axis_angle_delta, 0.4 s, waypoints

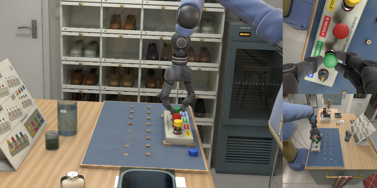R 524 -182 98, -1 0 -100, 95 30 -1, 25, tips 0 -26 177, 15 21 177, -15 22 178. Camera 563 1376 610, 6 -96 -29, -100 -8 4

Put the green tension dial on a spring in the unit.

position: 0.0 -0.2 0.0; rotation: 0.00 0.01 1.00 21.7; gripper: 3.7; thumb: 0.0 -0.5 0.0; index: 0.0 0.8 0.1; middle: 0.0 0.7 0.0
